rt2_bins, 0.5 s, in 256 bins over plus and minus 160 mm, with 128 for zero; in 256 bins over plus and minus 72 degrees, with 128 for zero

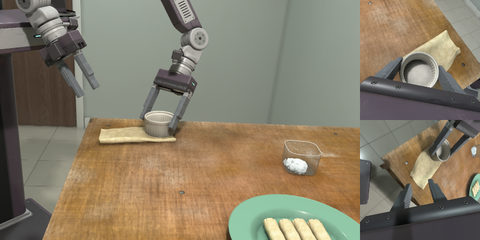R 324 110 124, 50 24 -83, 75 35 56, 44. L 467 245 42, 8 -61 -79, -99 -13 0, 89. Camera 1138 -479 442, -59 72 -37, 75 65 7

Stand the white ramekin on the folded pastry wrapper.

0 128 128 128 128 128 128 154 128 128 125 128 128 128 0
